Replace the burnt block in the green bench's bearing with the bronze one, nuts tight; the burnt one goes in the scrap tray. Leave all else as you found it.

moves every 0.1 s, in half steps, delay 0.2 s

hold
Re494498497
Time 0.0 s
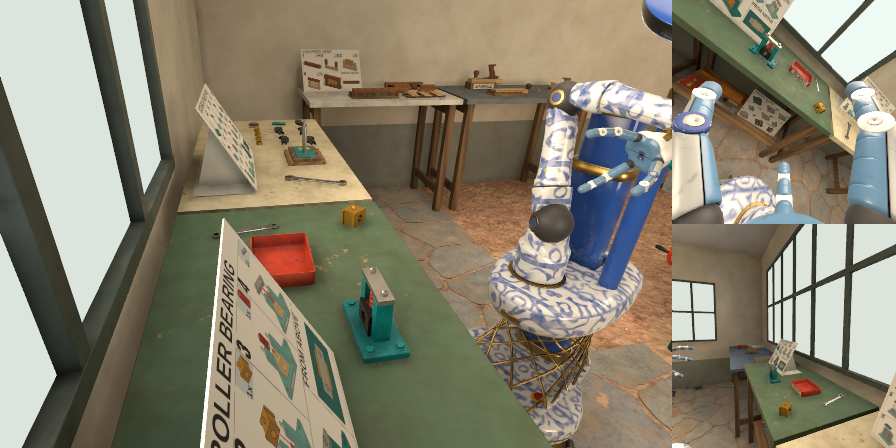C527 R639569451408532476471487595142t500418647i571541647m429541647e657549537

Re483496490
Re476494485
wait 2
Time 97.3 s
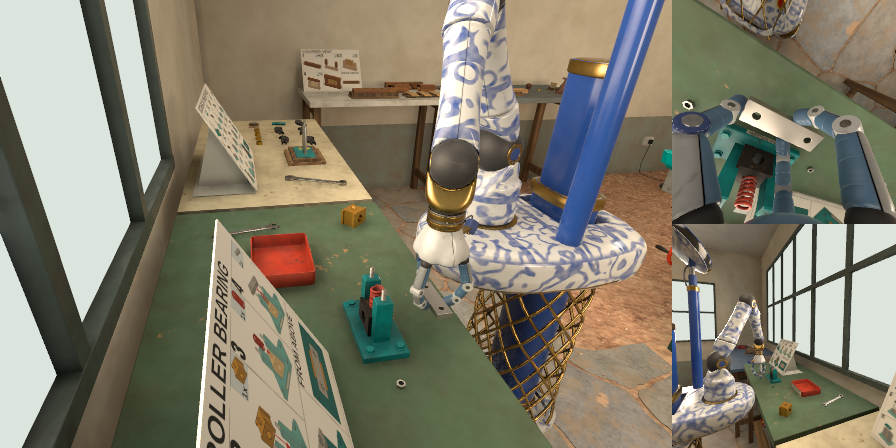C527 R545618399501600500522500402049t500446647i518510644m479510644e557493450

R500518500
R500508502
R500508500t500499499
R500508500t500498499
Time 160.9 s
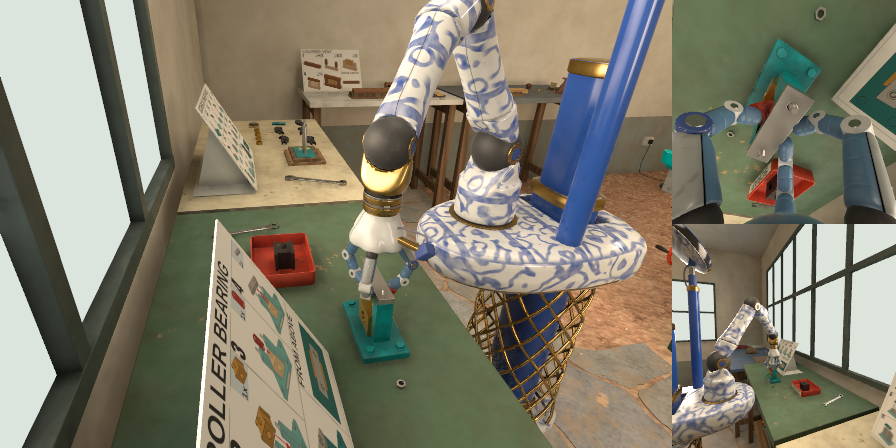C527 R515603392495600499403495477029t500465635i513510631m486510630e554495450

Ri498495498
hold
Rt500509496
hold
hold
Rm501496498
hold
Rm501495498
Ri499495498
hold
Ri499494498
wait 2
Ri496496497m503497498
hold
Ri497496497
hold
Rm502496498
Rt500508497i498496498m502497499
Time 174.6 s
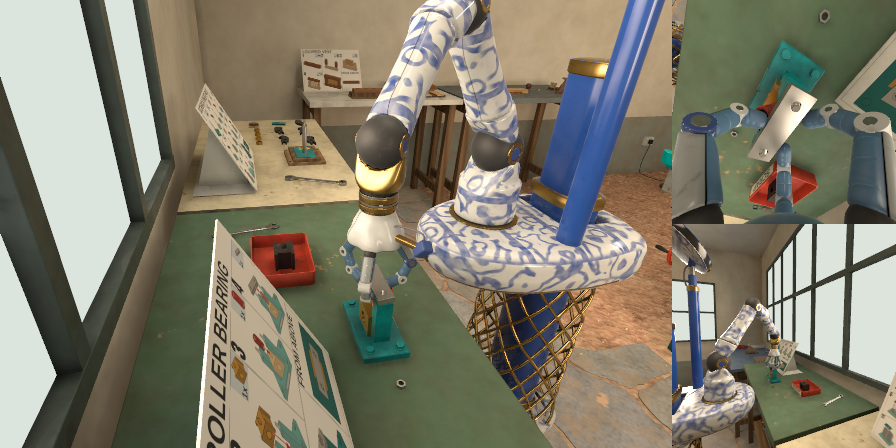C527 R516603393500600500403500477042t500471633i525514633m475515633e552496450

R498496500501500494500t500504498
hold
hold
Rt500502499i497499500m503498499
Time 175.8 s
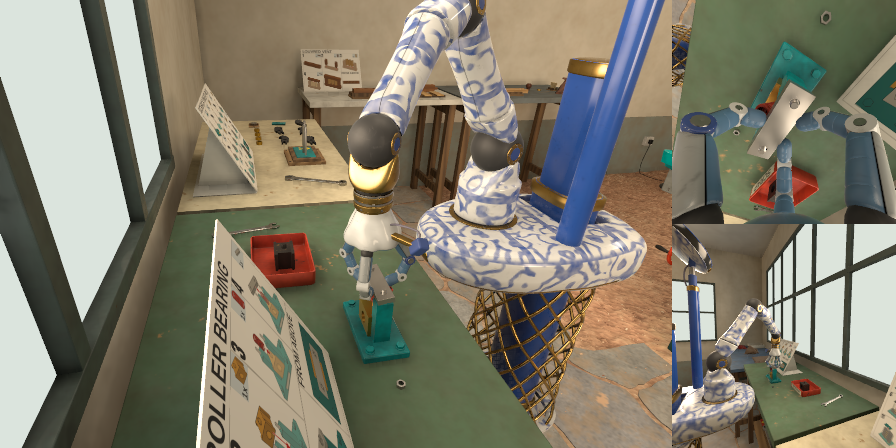C527 R516602393504600501403505477033t500470633i518511633m481512633e551497450

Rt500497500i495496499
R500500500i495496499
Ri495495499
Ri495495499
Ri495495499
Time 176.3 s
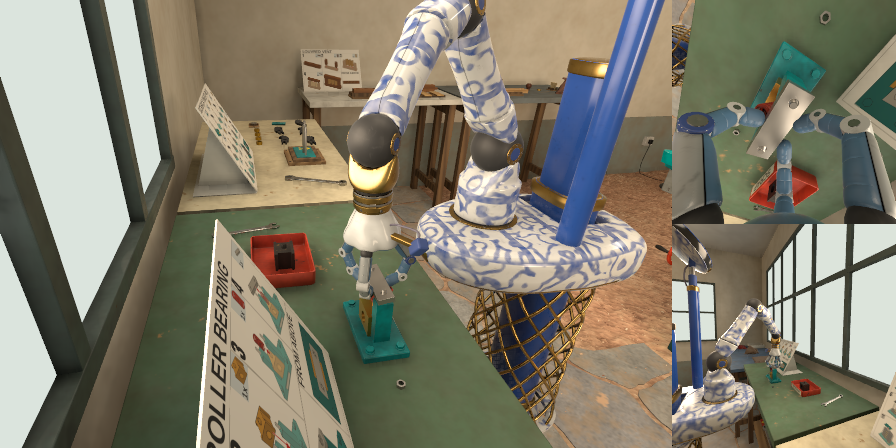C527 R515602393504600501403505477032t500467633i514510634m480512632e551497450

Ri494495498
Ri494495498
Ri494494498
Ri494494498
Ri496495497
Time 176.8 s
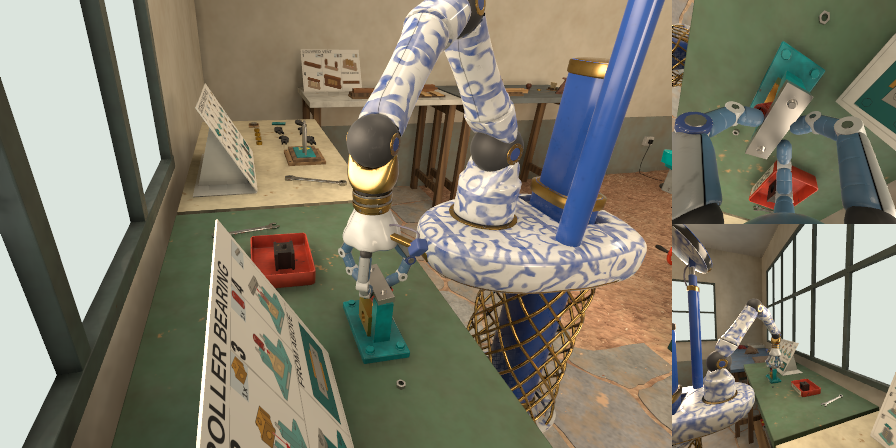C527 R515602393504600501403505477030t500467633i510509635m480512632e551497450

Rt500504499i494494494m504497498
Rt500507497i491491490m508495495
Rt500509497i488490489m510494494
Rt500508497i490490490
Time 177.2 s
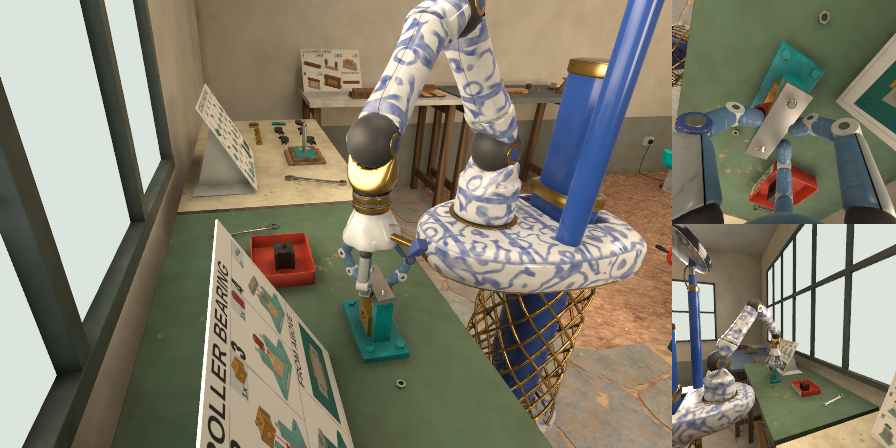C527 R515602393504600501403505477025t500468633i507508634m483510630e551497449

Rt500509495i492490492m504496498
Ri494490494m502496499
Ri495490494
Rm501496499
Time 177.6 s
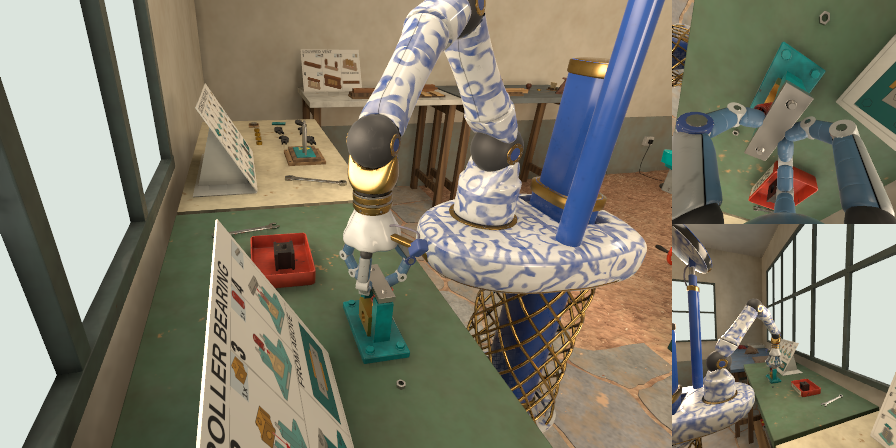C527 R515602393504600501403505477020t500469633i503508631m488509628e551497449

hold
R502496502
R502496502500500502500
R502494502i496489494m500495499
R503492504498500502500
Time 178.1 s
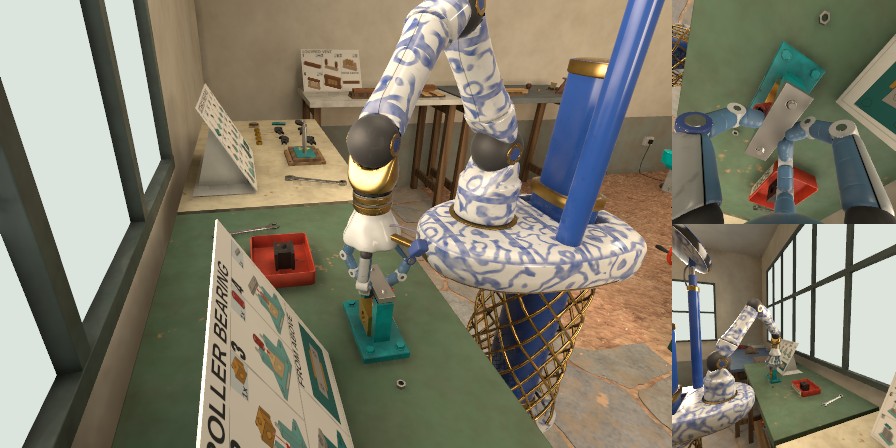C527 R515602392504600501403504477020t500469633i503507631m488509629e551497449

R502492502498500502500
R502492502
hold
hold
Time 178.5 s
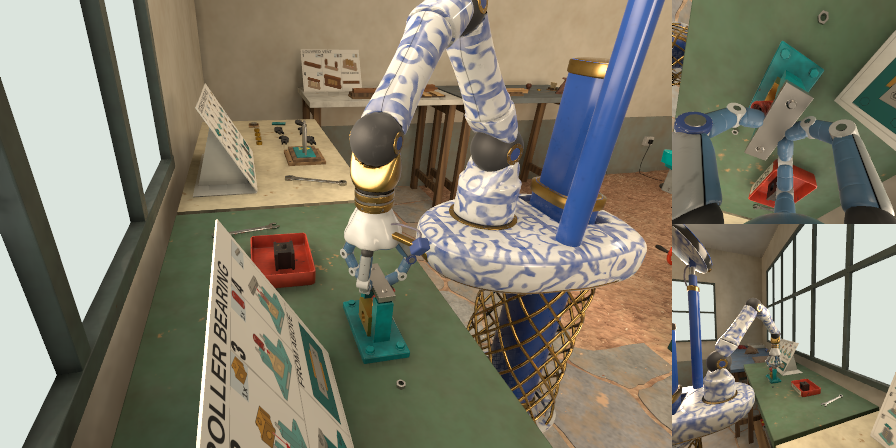C527 R515601392502600501403502477020t500469633i504507632m488509629e552496450

hold
hold
Rt500510495i497488495m499494499
hold
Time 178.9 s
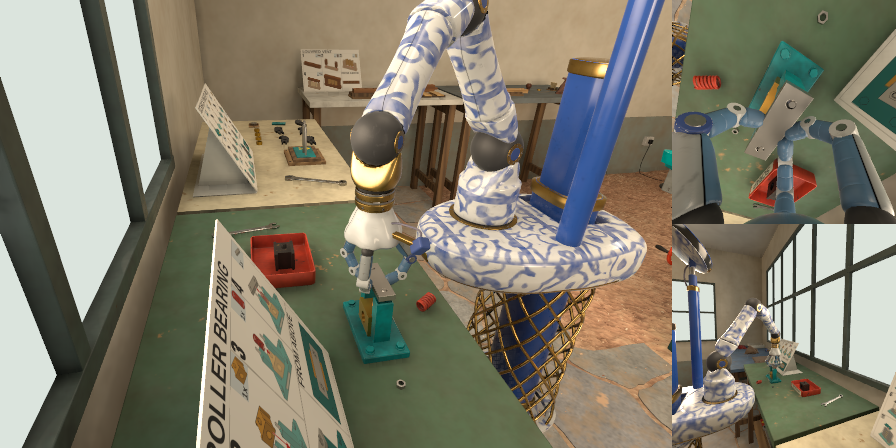C527 R515601392502600501403502477020t500469633i504507632m488509629e552496450

hold
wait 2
R500494502
R498492502
R498488502
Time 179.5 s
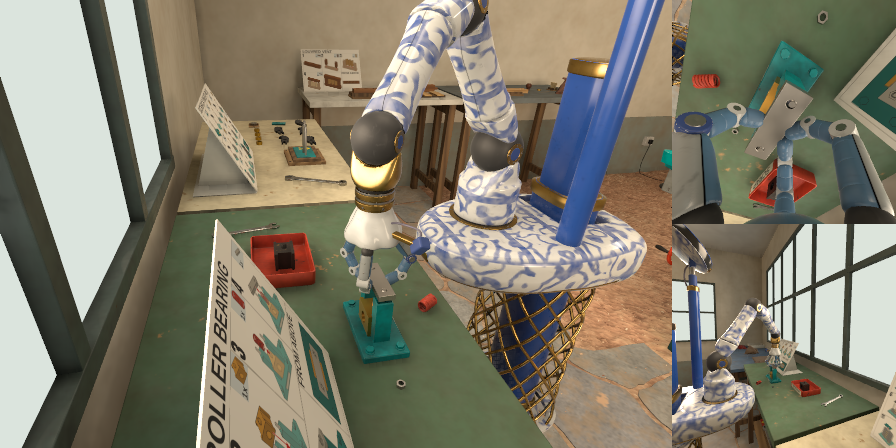C527 R515601392502600501403502477020t500469633i504507632m488508629e552496450

R500484502
R500482502
R500482502t500510494i498488495m498494499
R500480502
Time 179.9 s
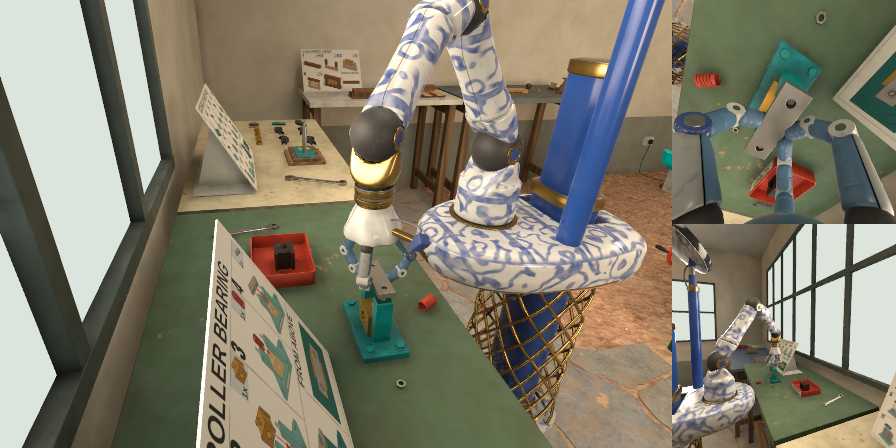C527 R515598393502600501403502477020t500468633i504507632m487508630e553495451

R500482500
R500488500
R500494500
R500496500
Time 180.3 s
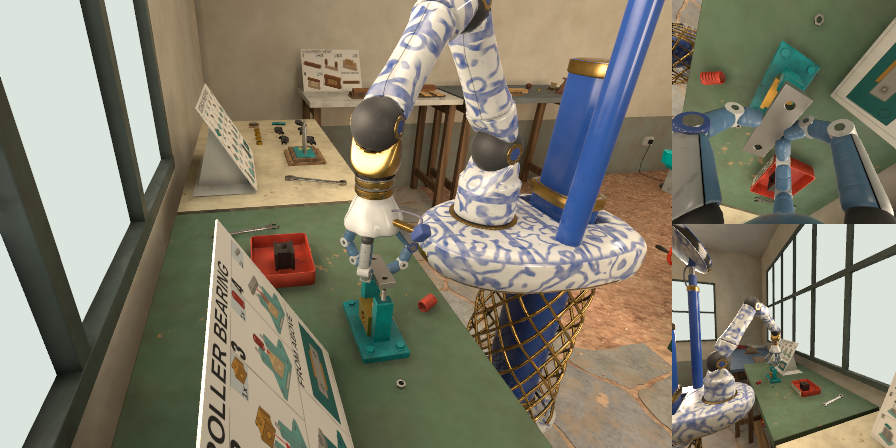C527 R515595393502600501403502477020t500467633i503506632m486506630e554495451

hold
hold
R507496493
R516494484
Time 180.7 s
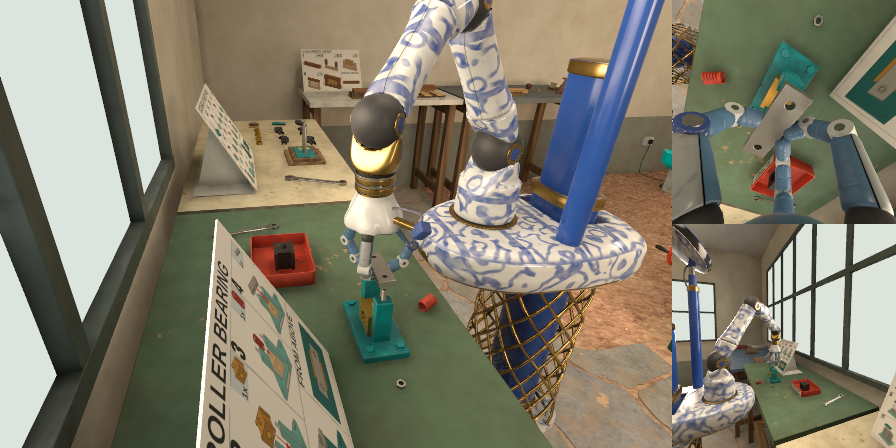C527 R515595393502600501403502477020t500467633i503506632m486506630e554495451

R528494470500500502500
R540492456
R553492444
R560494435
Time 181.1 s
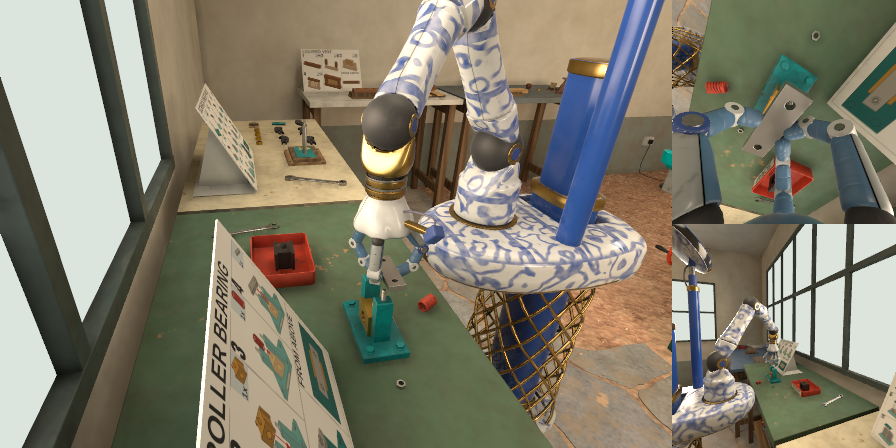C527 R522594385501600501403501477020t500467633i503506632m486506630e556495448

R565506431498500502500
R565522431
R563538433
R560554437
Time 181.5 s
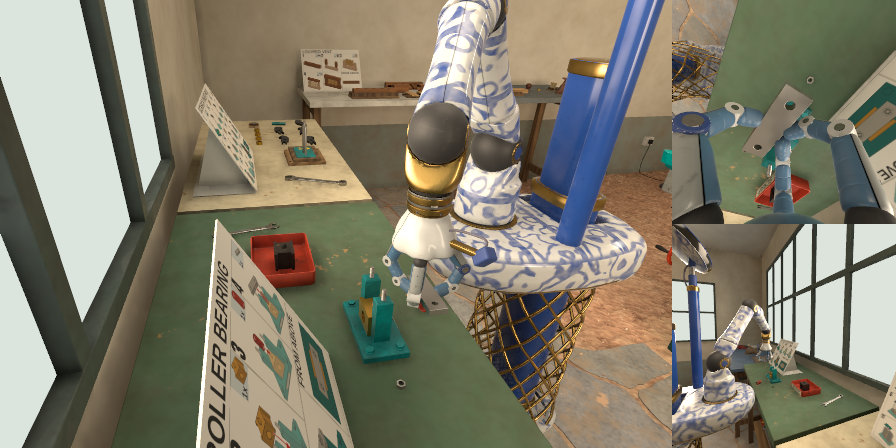C527 R534596371500600500403500477020t500467633i503506632m486506630e558497440

R549566447i499490496
R537572461
R523572477e487538461
R511570490
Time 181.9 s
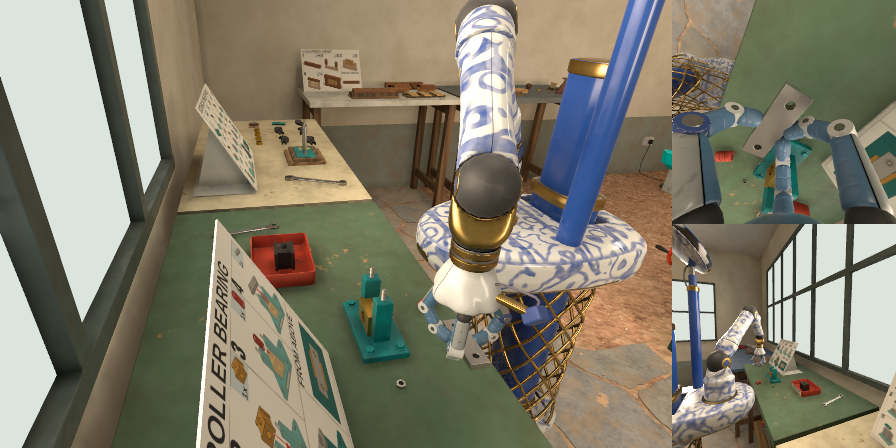C527 R545610359500600501403500477020t500467633i503506632m486506630e558506427

R502560498
R502546502
R500530502
R498518502500500500500
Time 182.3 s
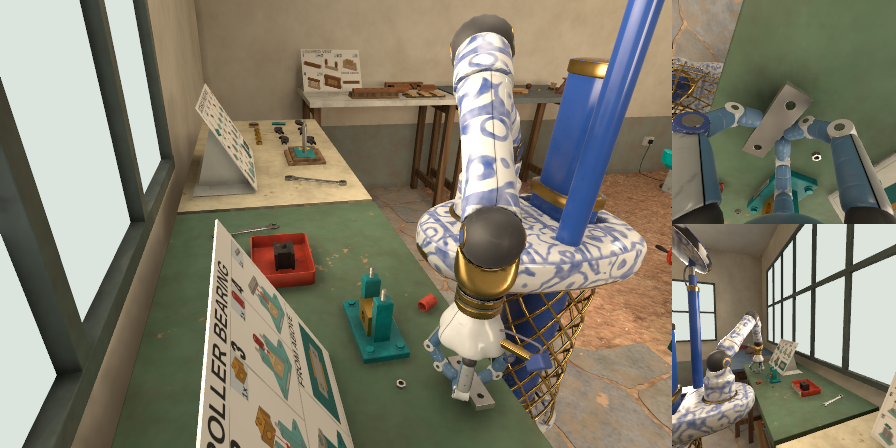C527 R546623358500600500403500477020t500467633i503506632m486506630e556512422

R500508500
R500502500
R500500500
hold
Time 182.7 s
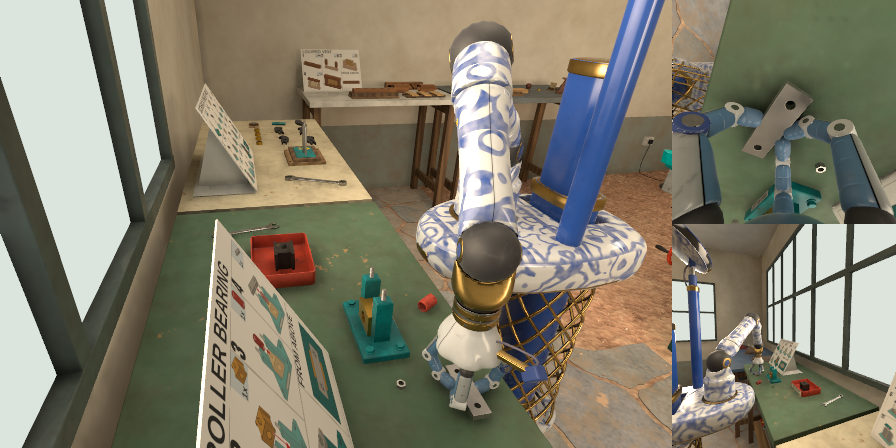C527 R546626358500600500403500477020t500467633i503506632m486506630e556513421

hold
R500500500t500509496i498495497m500497499
Rt500503499i500497499m500499500
R500502500t500499501i501500500m499500500
Rt500499502i502500500m499500500
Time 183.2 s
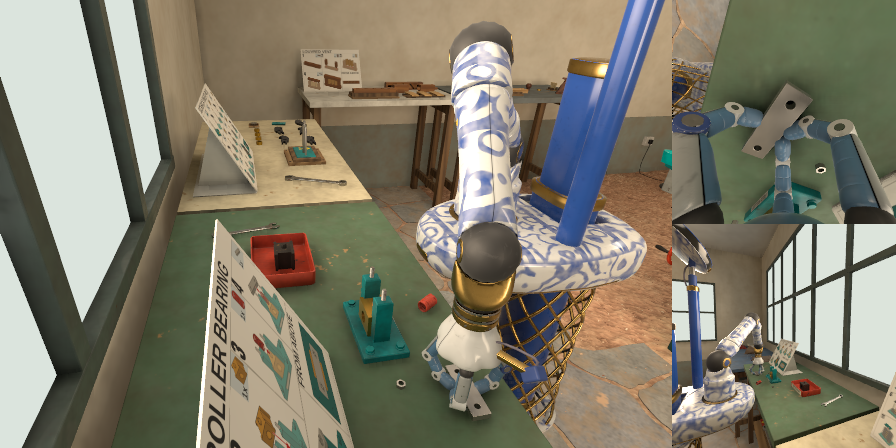C527 R546626358500600500403500477021t500467632i503507632m486507630e556513421

Rt500499502i503500500m498501500
Rt500497504i503500500m497501500
Rt500494508i507502500m492504501
Rt500487513i519507499m484510506
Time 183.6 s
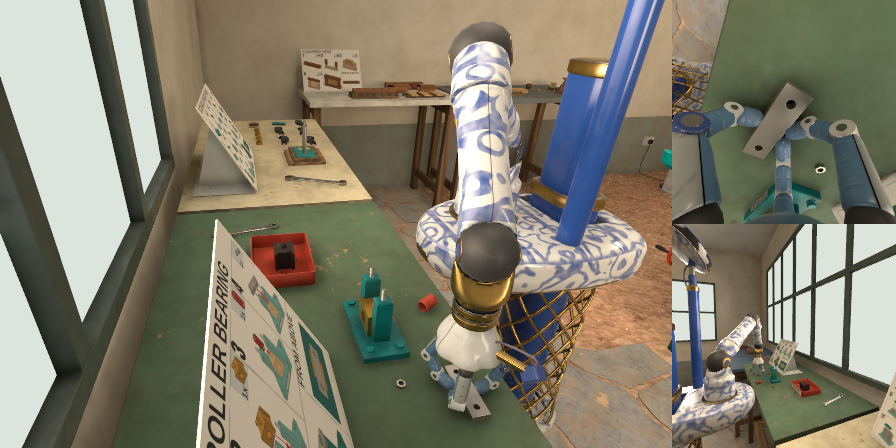C527 R546626358500600500403500477024t500467633i505508633m485508630e555513421

Rt500487512i525510498m487509506
Rt500487510i522509503m492506504
Rt500488506i511504504
Ri503501504
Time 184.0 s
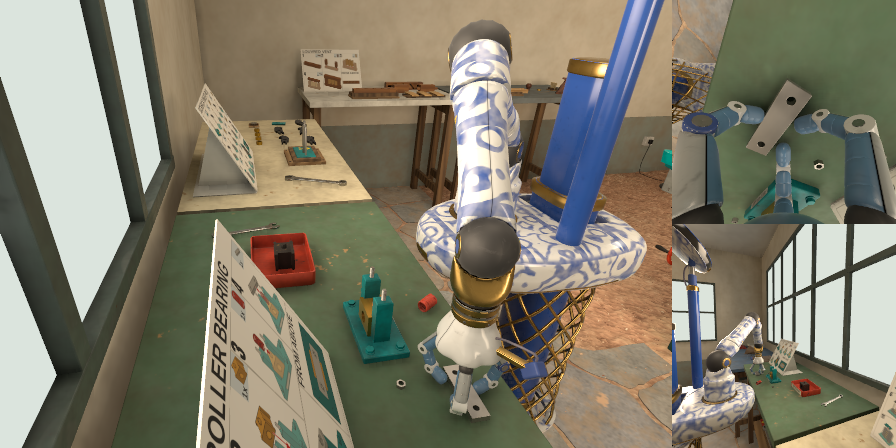C527 R546624358501600500403501477048t500467640i525515632m471516635e555513421

Rt500489504i499499502
Rt500489503
Rt500489502
Rt500488503
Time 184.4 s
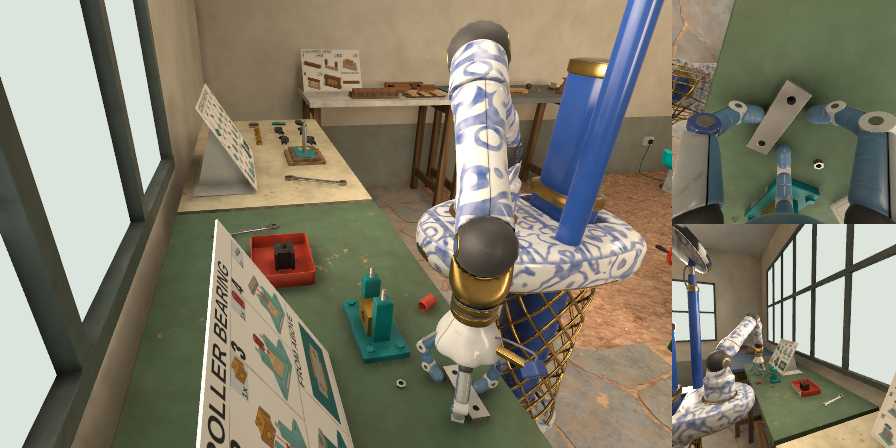C527 R546624358502600500403502477053t500468639i531518636m470517636e555513421

Rt500488504
Rt500488505
R504512501
R506510503
R508508503
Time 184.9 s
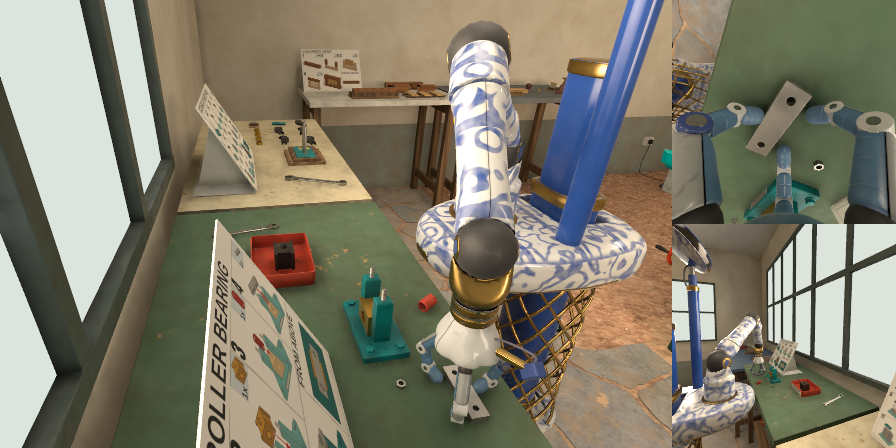C527 R546625358501600500403501477053t500467637i530517636m470517636e555513421

R506504503
R503498504
R501484510500498502500
R501468522500492502500t500495502
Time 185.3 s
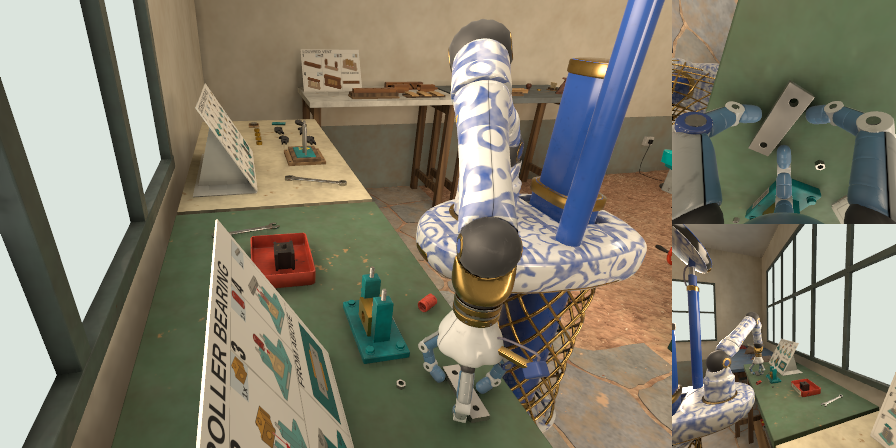C527 R547624358501600500403501477058t500459641i531517636m470517636e556512422

R498456547500484502500t500500503
R497452569500478500500t500502503
R496462589500472500500t500503501
R494474606500466500500t500504498
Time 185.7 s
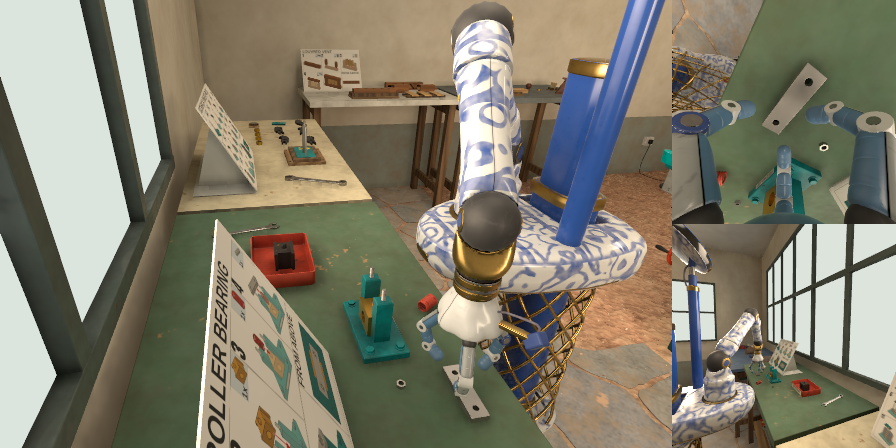C527 R546615370500600500407500464059t500457645i531517636m470517636e557504431

R496488616500464500500t500503496
R496498618502464500500t500503496
R497506613502466500500t500503495
R496510603502468500500t500504496
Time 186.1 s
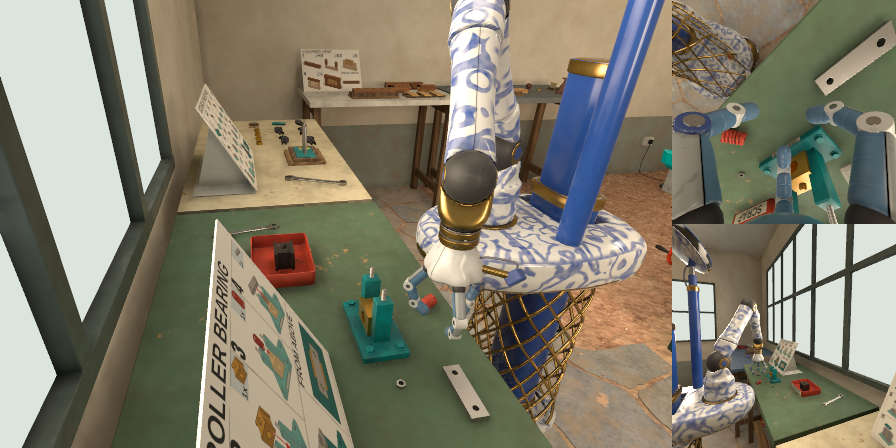C527 R546613394499600499419499441056t500462640i531517636m470517636e560493448

R497512579502476500500t500503497
R497514553502484498500
R500514526502492500500t500500499
R499510510
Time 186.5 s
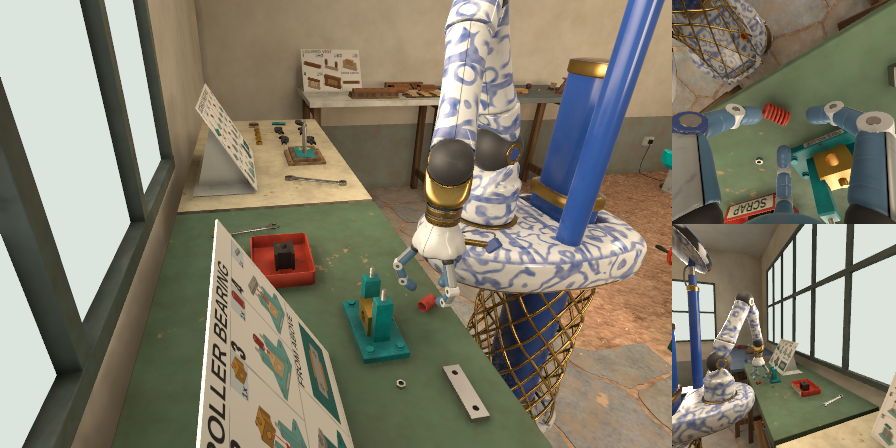C527 R545615409500600499430500429054t500465637i531517636m470517636e562489457

R500506502
hold
hold
hold
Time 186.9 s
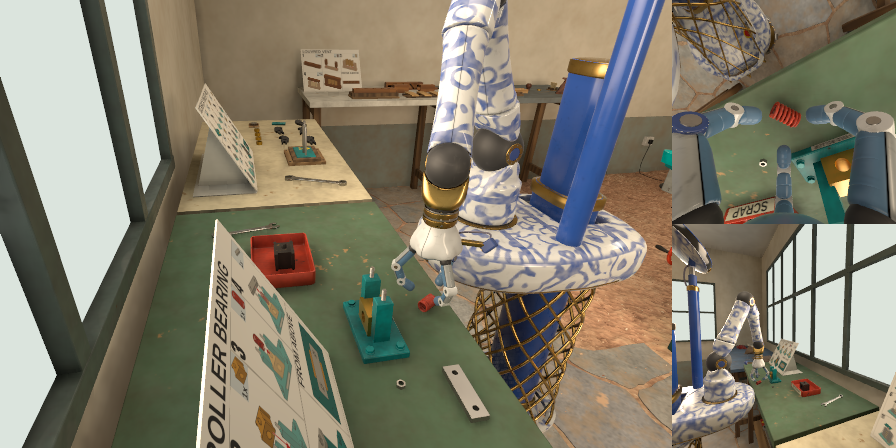C527 R545617410500600500430500428054t500465636i531517636m470517636e562489456

R500504498t500503497i498499498m501499499
R500510498t500503500i496498499m504498499
R498518498500502500500t500501500i498499498m502499498
R498522498t500501499i499500499m502499499
R499522496t500503499i495497498m505497498
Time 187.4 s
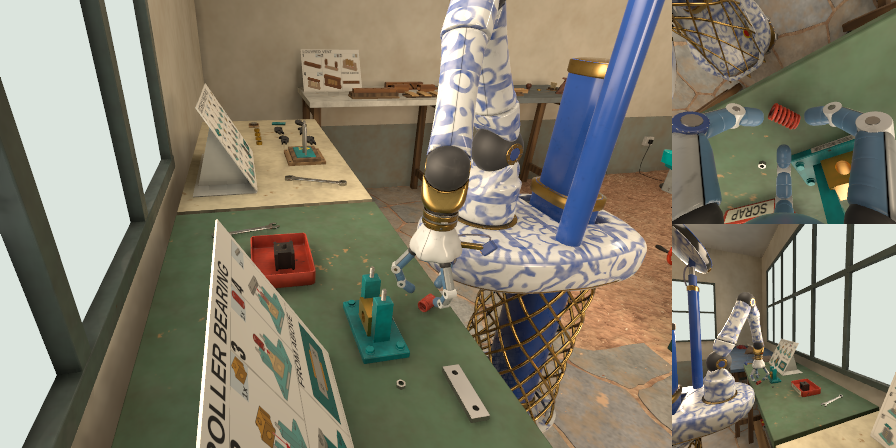C527 R545619410500600500430500429049t500467635i528516635m472516635e560491454

R500520500t500501498i501501500m499500500
R500518500t500502499i497498498m503498498
R500516500t500499500i502501499m498501499
R500514500t500499500
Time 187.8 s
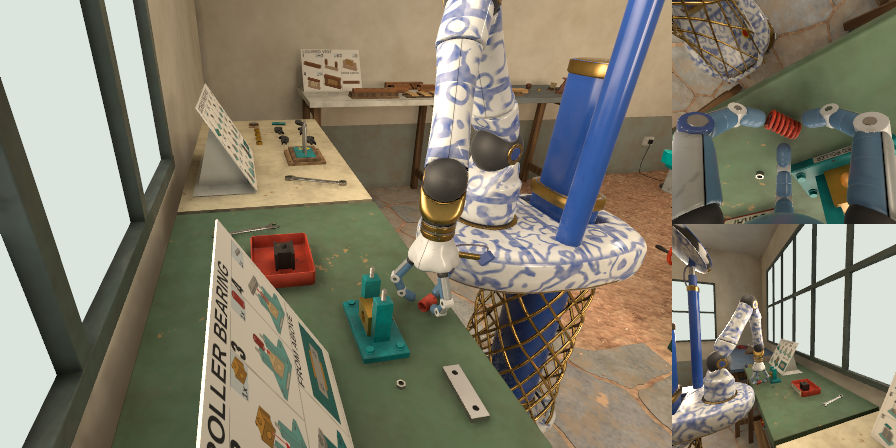C527 R545624409500600500430500429045t500469633i526515634m474515633e557493451

R502510500
hold
hold
hold
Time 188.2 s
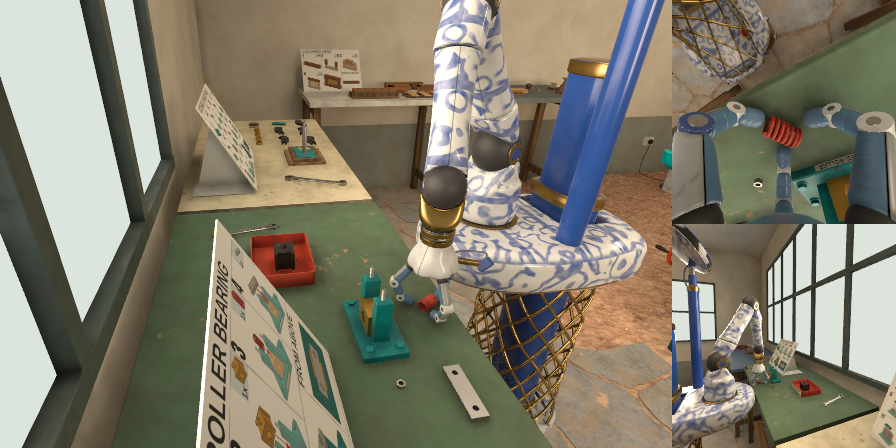C527 R545626409500600500430500429047t500468633i528516633m472516633e557494449

Rt500502500i498499500m503499500
Rt500504500i496498500m504498500
Ri495497500m504498500
Rt500503499i495497500m504498500
Rt500507499i495497500m504498500
Rt500506500i495497500m504498500
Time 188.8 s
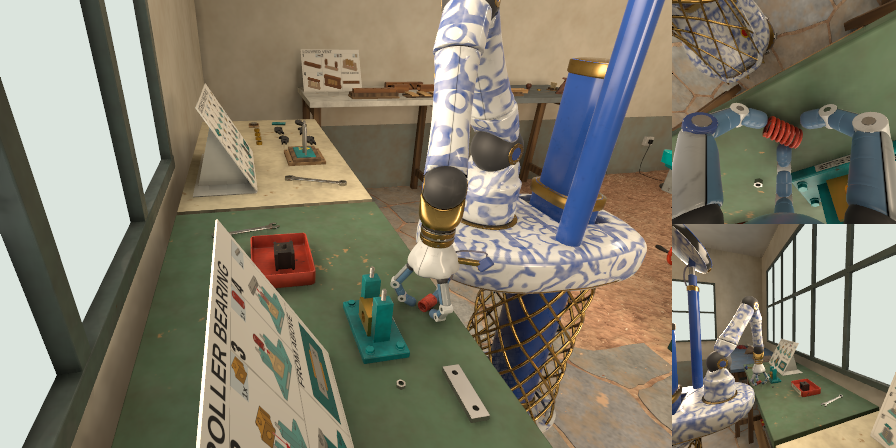C527 R545626409500600500430500429037t500473633i522513633m477513633e557494450

Rt500504500i495497500m504497500
Rt500496500i495497500m504497500
Rt500496500i495497500m504497500
Rt500499500i499500499m501500500
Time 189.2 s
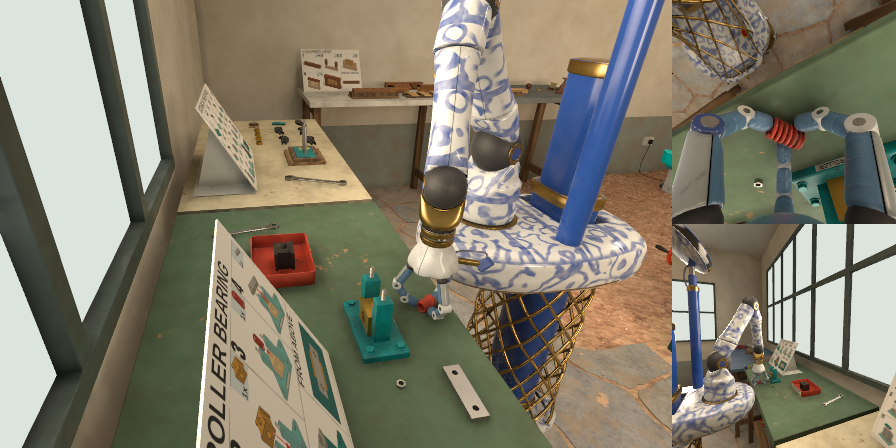C527 R545626409500600500430500429027t500475633i517509633m481510633e557494450

Rt500504499i497499497m503499498
Rt500506498i494497496m506498496
Rt500506497i493496495m507497495
Rm507497496
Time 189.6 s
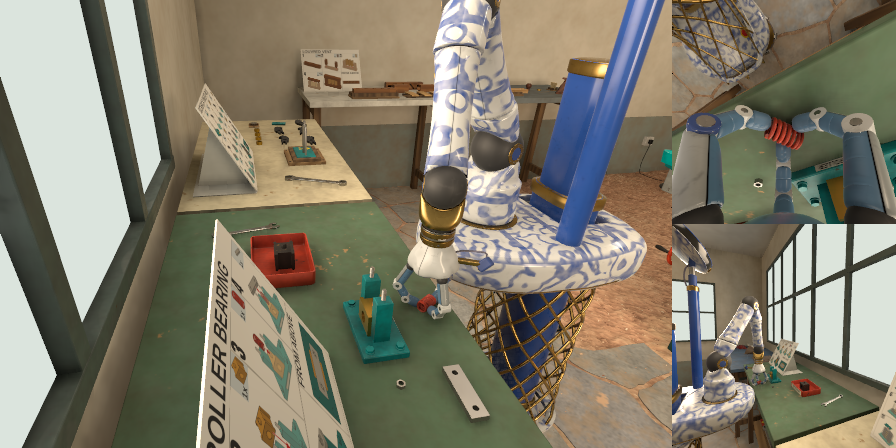C527 R545626409500600500430500429024t500477632i516509632m482509632e557494450

hold
Ri494498497
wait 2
R500498500
R500494500
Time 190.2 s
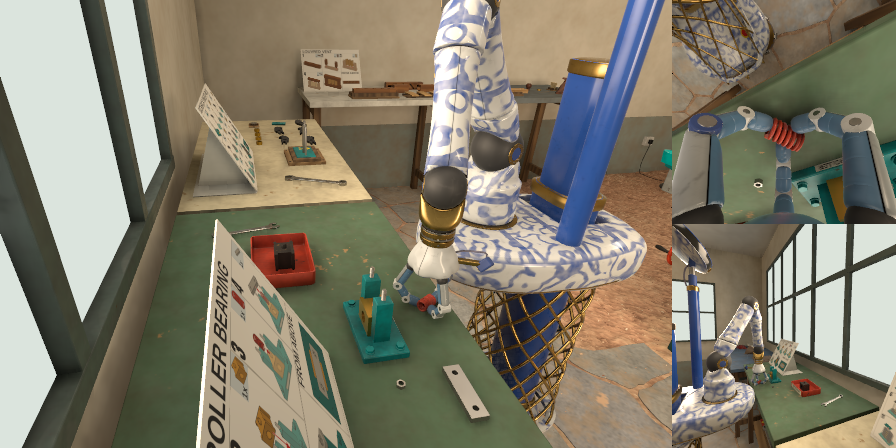C527 R545626409500600500430500429024t500478632i516508631m482509631e557494449

R498488500
R498484500502500500500
R500482498506494501500
R501482496513484504500e503500495
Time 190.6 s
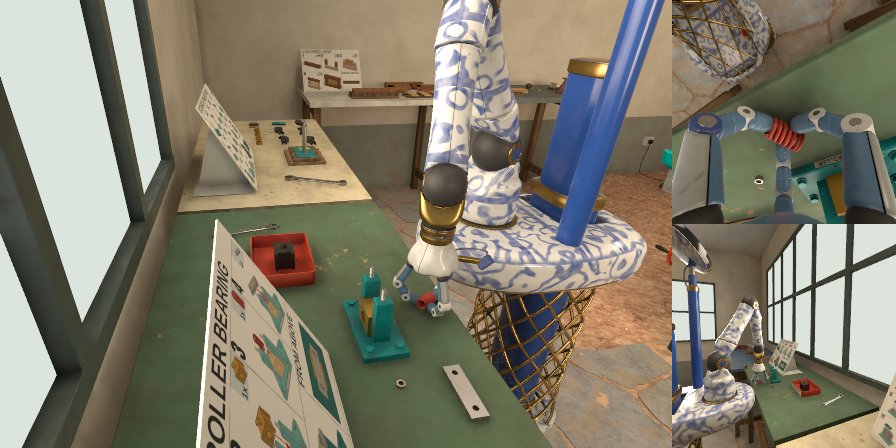C527 R545624409500600500430500429024t500478632i516508631m482509631e557493451

R503484490527468508500
R502488488542454512500
R502492482556440513500
R501494480566432509500
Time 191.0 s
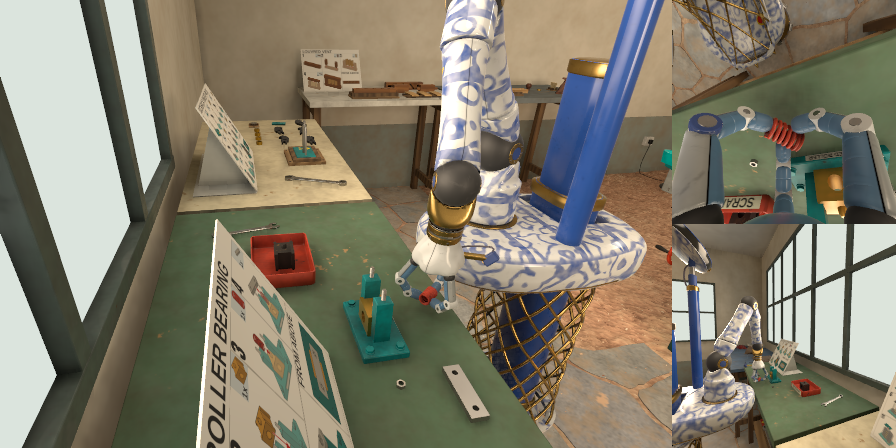C527 R545620408492598519447512416024t500478632i516508631m483509631e558495445

R501496480573432504500
R503496479579436499500
R501498480582442493500
R500500482581450487500i493498497m506498498
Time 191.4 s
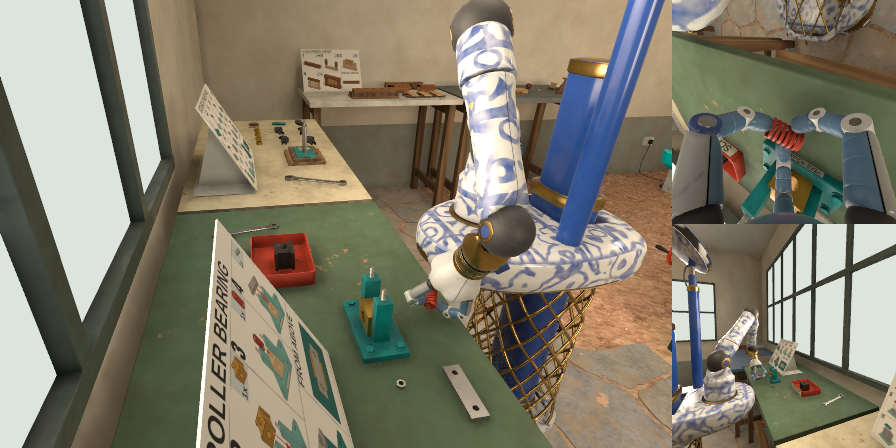C527 R544618405471577557488556418023t500478632i516508631m483509631e557510423

R500502488573460486500
R501506492559470488500
R499512494539480493500
R500516498522490497500e519536475
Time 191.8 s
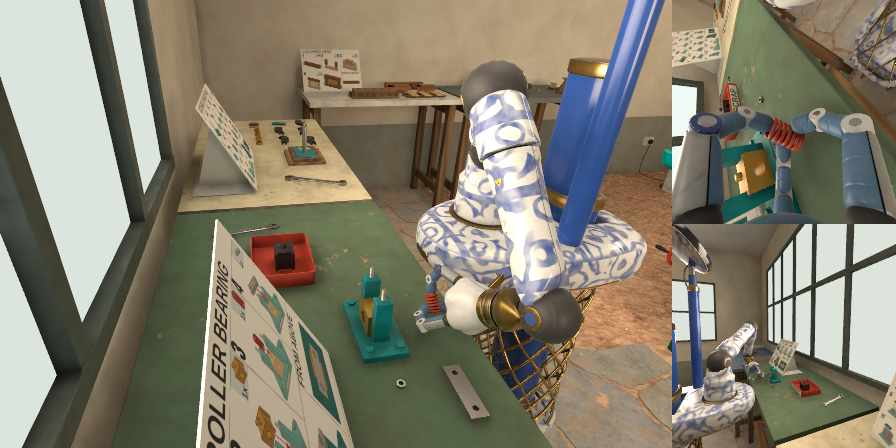C527 R544617402457545579516589458024t500478632i516509632m482510632e560530406

R500516500e520518483
R500516500502498502500e515510490
R500510500
R500506502
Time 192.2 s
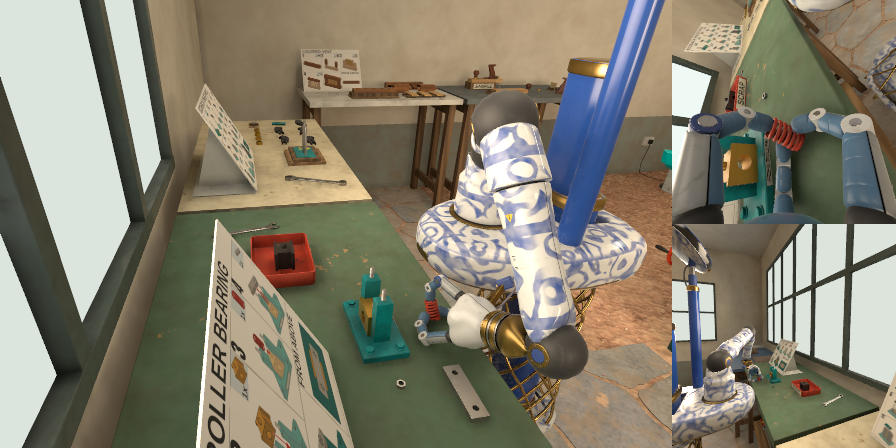C527 R544620401454537581518593468023t500478632i516509632m482509632e563536402

R500506502
hold
hold
hold
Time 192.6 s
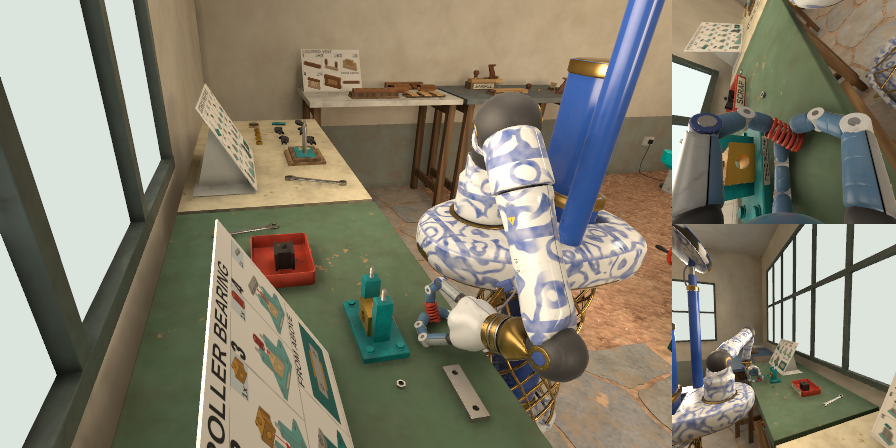C527 R544621401454537580518593467022t500478632i515507631m482507632e564536402

R498508502
R498512502m507502497
R499512504
hold
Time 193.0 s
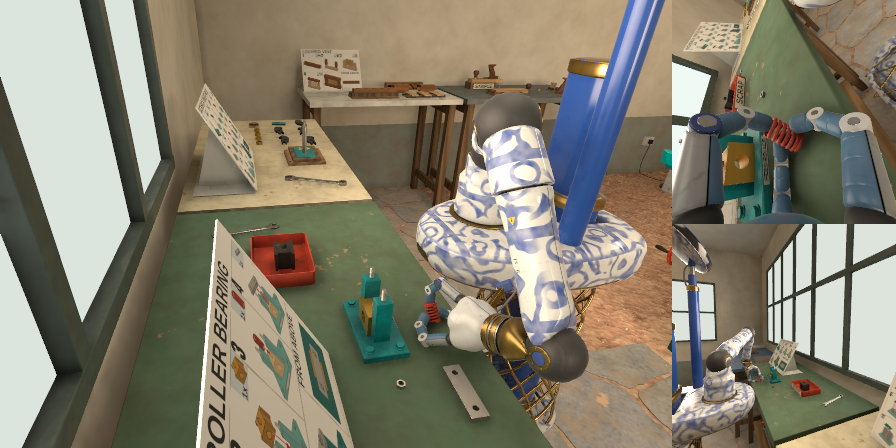C527 R544621401454538580518593467022t500478632i515505631m482505631e564536402

Rt500504498i494501498m506502498
hold
Rt500503498i496501498m504501498
R498508502t500501500i499501500m502501500
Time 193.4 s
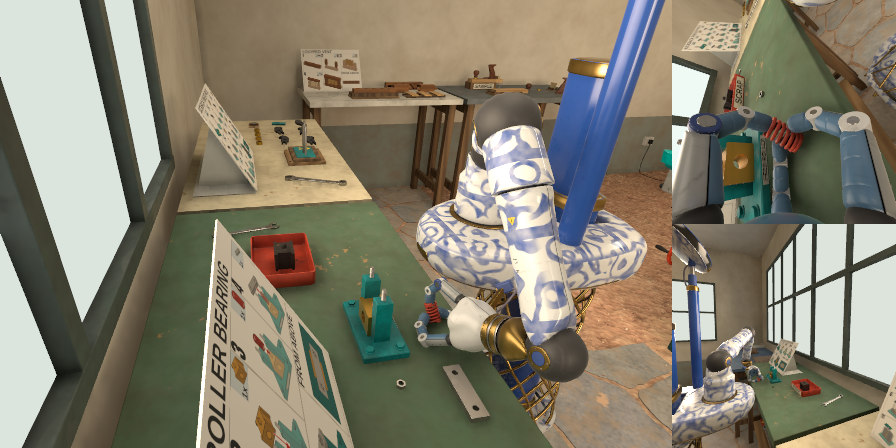C527 R544621401454538580518592467022t500478632i515504630m482504630e563536402

R500508500t500499500i501501500m500501500
R502506498m499502500
R503506495t500499499i501502500m499503500
R503506495
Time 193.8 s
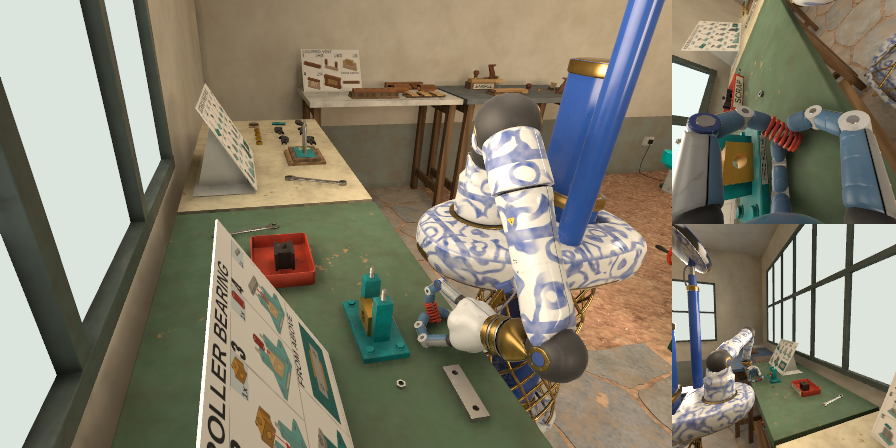C527 R544622401454538580519592467024t500476632i517503630m481503630e564536402

R505504493i500503501
R505504491i500504501m499504501
R505504491i500505501m499505501
R505504493t500501500
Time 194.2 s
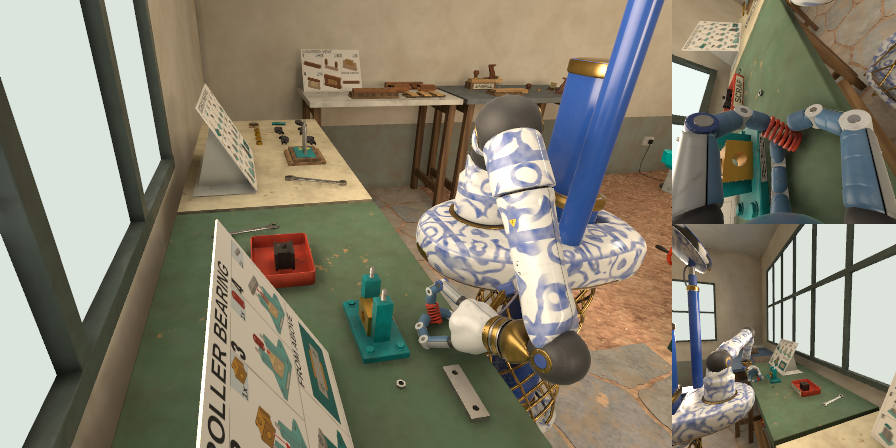C527 R544622400454538580518593467025t500475632i517503630m481503630e564537402

R505504493i500505500m500505501
Ri500506500m500506501
Rt500501500
Rt500501500i500506501m500506501
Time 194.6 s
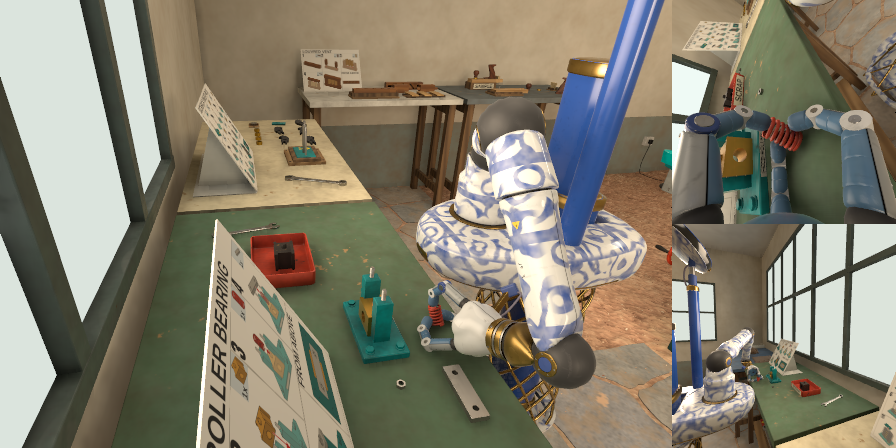C527 R545621399454538580518593467025t500476632i517504630m480504630e565537401

Rm500506501
Rt500498500i502507502m498508502
R502504498t500492500i510514502m492513502
R502502498t500491501i514517503m489516503
R502502498t500494501i515519503m488517503
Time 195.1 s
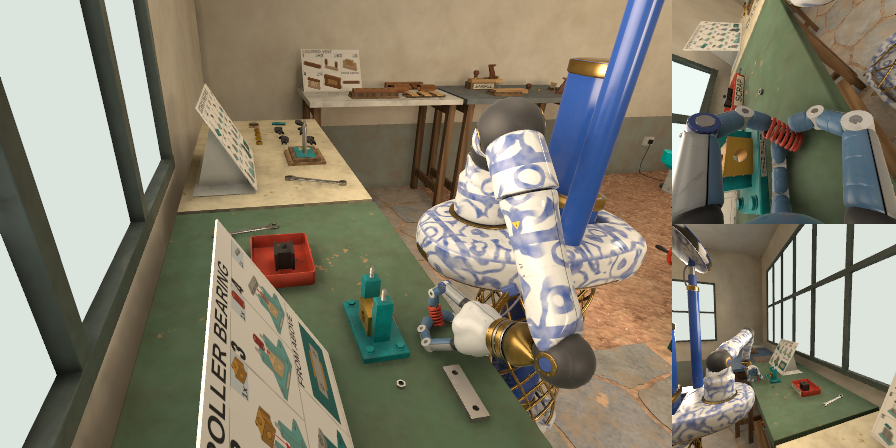C527 R545621399454538580518593467026t500475632i517505630m480505630e565537401

R502504500t500498500i513518503m489517502
R502504500i511517503m491517502
R502506500i509517502m493516502
R502506500i507516502m494515502
